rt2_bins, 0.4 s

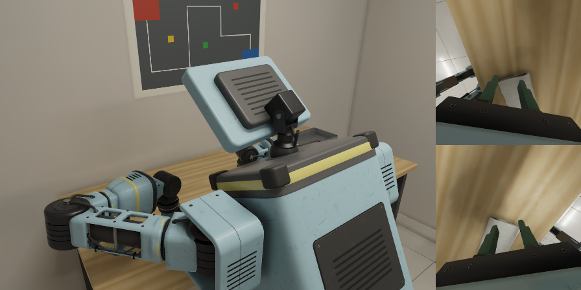R 444 -157 94, 1 0 -100, -78 -63 -1, 42. L 406 188 94, 0 -1 -100, 91 -42 0, 42. Base. Camera -377 532 779, 76 -52 -39, -57 -82 -2

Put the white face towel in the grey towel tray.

0 128 132 125 128 128 146 150 129 124 125 128 128 108 151 128 128 128
